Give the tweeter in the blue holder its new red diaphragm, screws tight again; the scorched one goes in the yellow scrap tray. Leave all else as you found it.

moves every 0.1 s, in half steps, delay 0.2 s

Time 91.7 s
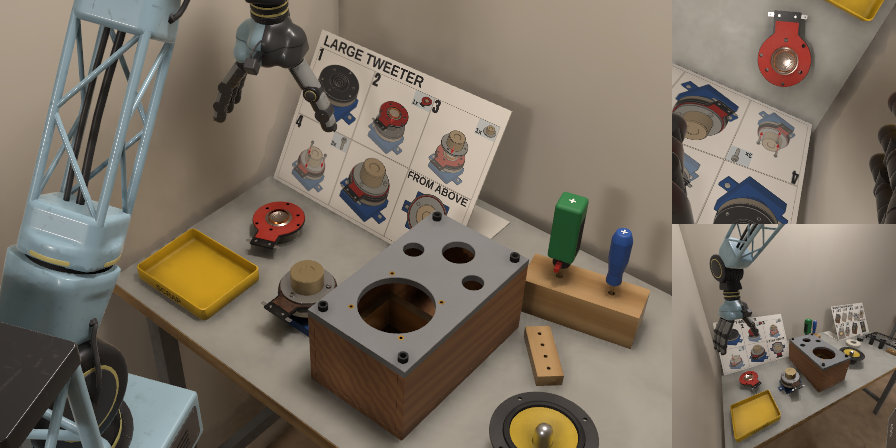C540 R473719582500600500406500533152t500408676i530590678m500590678r470590678e453597482

hold
R515496491500506500500t500503500i500497500m500497500r500497500
R538490481500518500500t500507500i500493500m500493500r500493500
R566484468500530500500t500510500i500490500m500490500r500490500
R589480459500540500500t500510499i500490499m500490499r500490499
R599480453500544500500t500509499i500490499m500490499r500490499
R601480452500544500500t500507500i500490500m500490500r500490500
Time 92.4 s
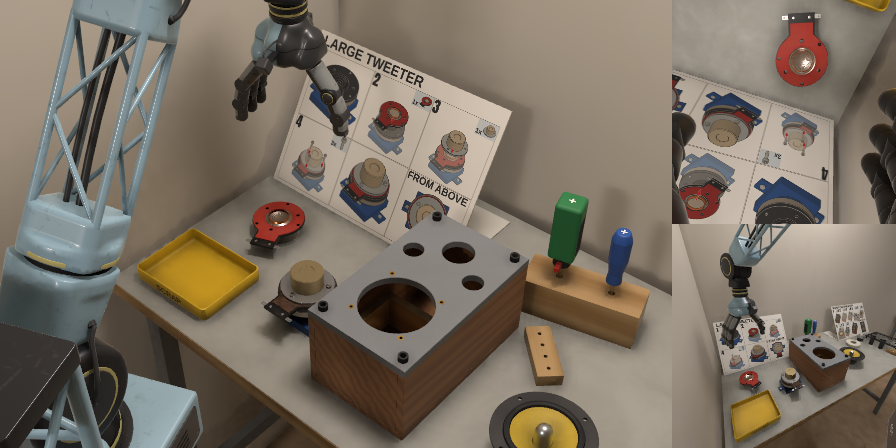C540 R483716577500600499412500548141t500416677i530581679m500581679r470581679e454596479

R601482452500546500500t500506500i500490500m500490500r500490500
R602484450500546500500t500507500i500489500m500489500r500489500
R602484450498546499500t500507499i500489500m500489500r500489500
R603484452498546499500t500508499i500489500m500489500r500489500
R603488452498546499500t500508500i500489500m500489500r500489500
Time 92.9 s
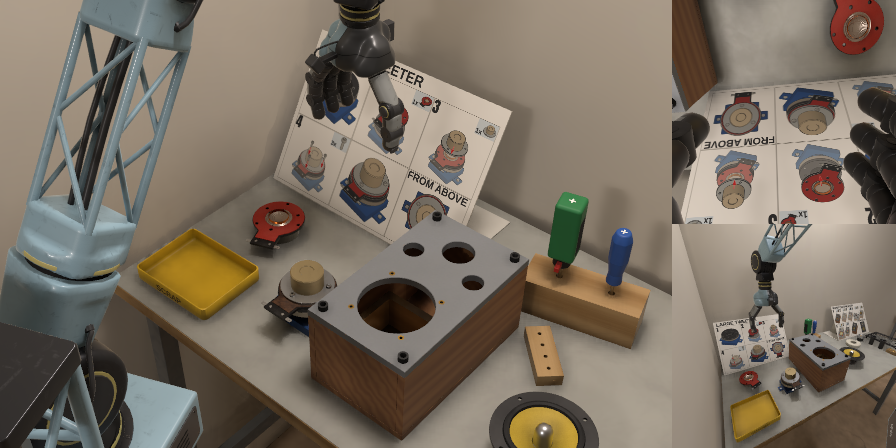C540 R510711564499600500440500580113t500427676i530564678m500564678r470564678e459594473

R602488450501544498500t500509500i500489500m500489500r500489500
R602488450501546498500t500510500i500489500m500489500r500489500
R602490450501546498500t500510500i500495500m500495500r500495500
R603494452498546499500t500511500i500495500m500495500r500495500
R601494452498546499500t500510500i500495500m500495500r500495500
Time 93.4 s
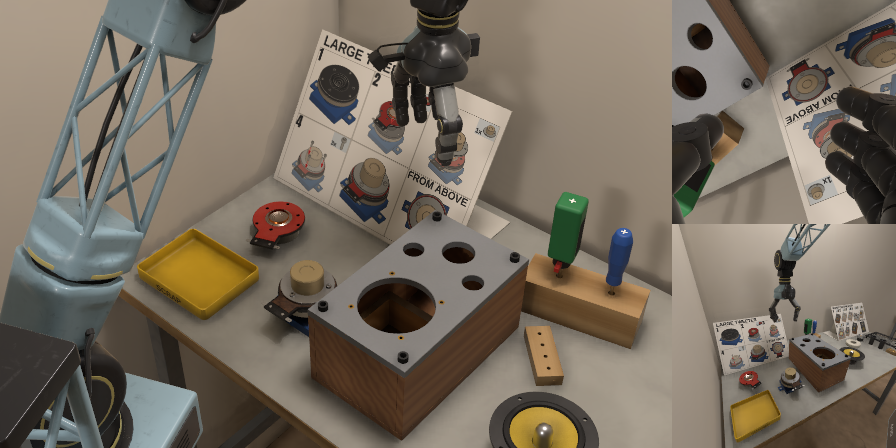C540 R538708551499600500479500598085t500439676i530548678m500548678r470548678e466596471

R601494452501546498500t500510500
R602498450501546498500t500503500i500498500m500498500r500498500
R593500454500542500500t500512498i500492499m500492499r500492499
R582504461500536500500t500502500i500499500m500499500r500499500
R561504470501528498500t500503500i500499500m500499500r500499500
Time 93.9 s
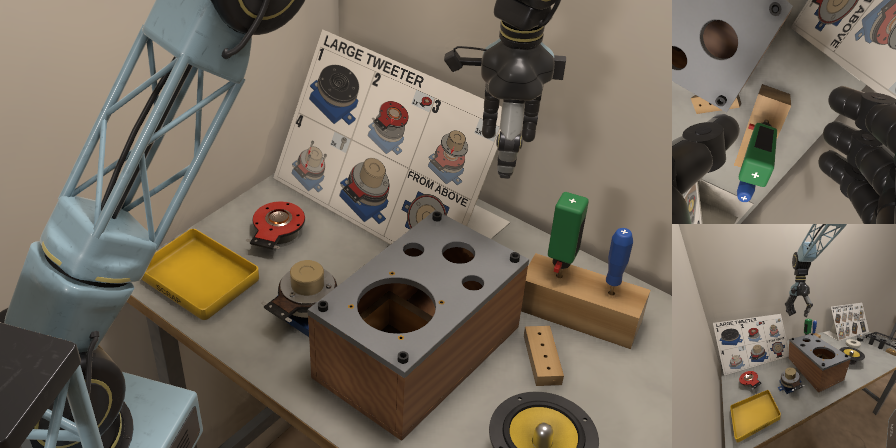C540 R565706539499600500522501597068t500451676i530543678m500543678r470543678e477602472

R543504478499518498500i500503501m500503501r500503501
R521504489499510498500i500502500
Rm500502500r500502500
Ri500501500
hold
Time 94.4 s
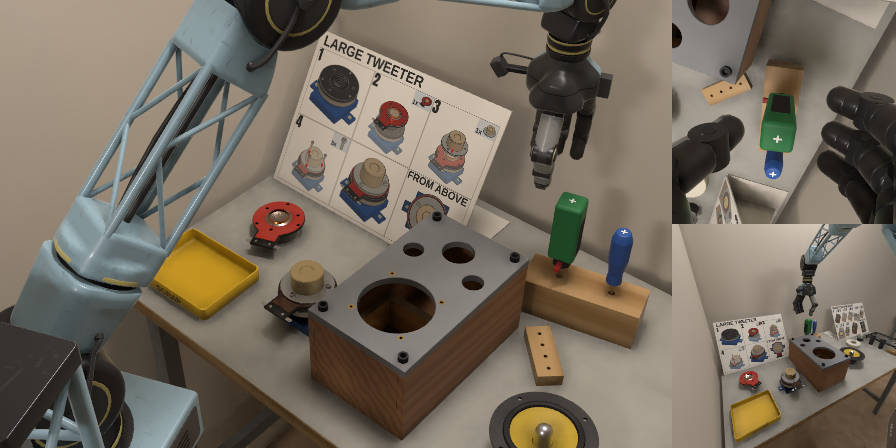C540 R578708533499600499541501591063t500455676i530542678m500542678r470542678e484608473

hold
R510510492500502500500
R523526481502506501500
R537550470502510501500
R543566464500512500500
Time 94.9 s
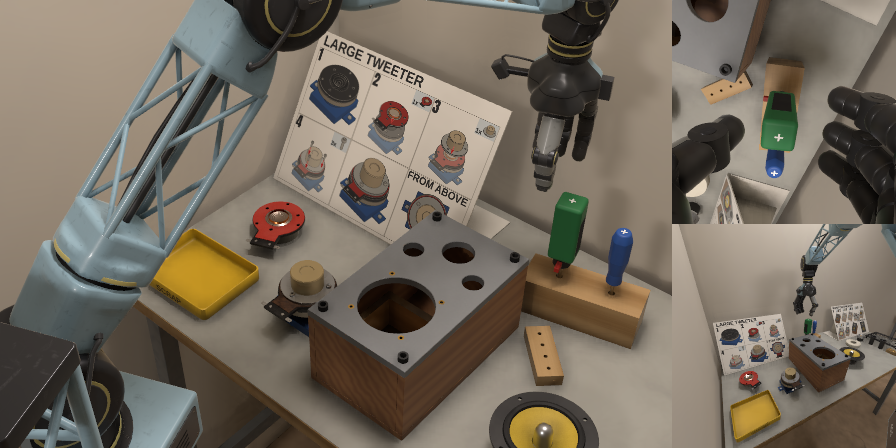C540 R579709532500600499542501591064t500455676i530542678m500543678r470543678e485608473

R534580474501508498500
R518594488501504498500
R503594497
R498584499
R498562499
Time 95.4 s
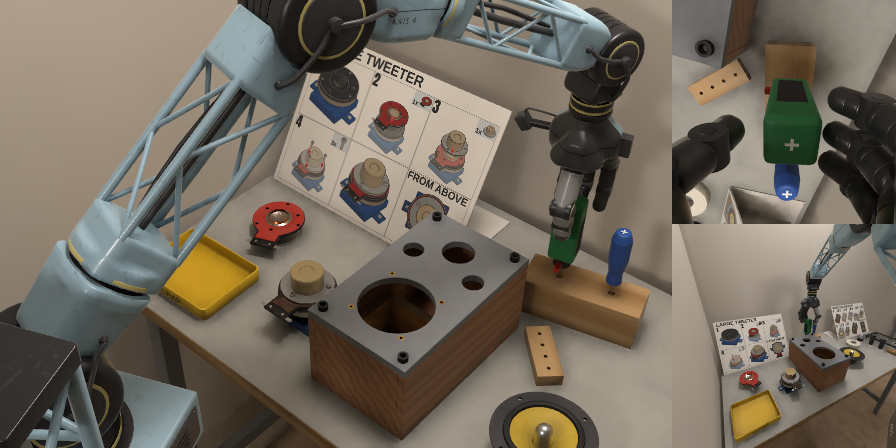C540 R587730526500600500548500588064t500455676i530542678m500543678r470543678e493615474

R498544499
R500524500
hold
hold
R500500500
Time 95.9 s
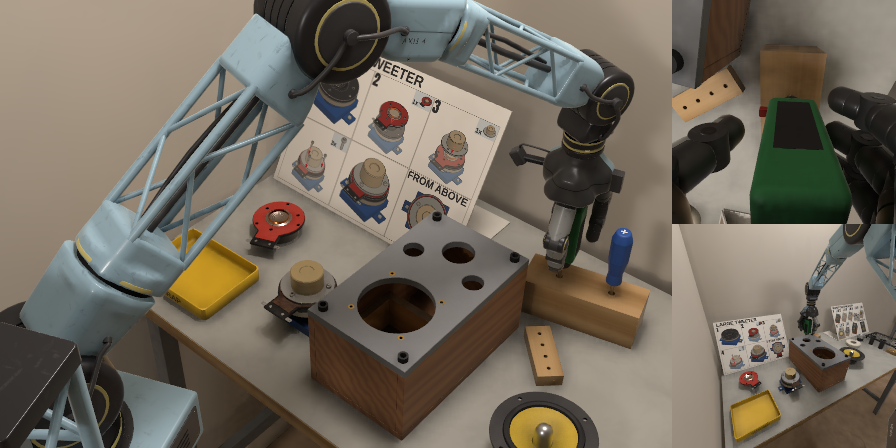C540 R587742526500600500548500588064t500455676i530542678m500543678r470543678e497620477

hold
Rt500514500i500488500m500488500r500488500
Rt500518501i500491502r500491502
Rt500519500i500491502m500483497r500491502
Rt500519499i500490501m500483496r500490501
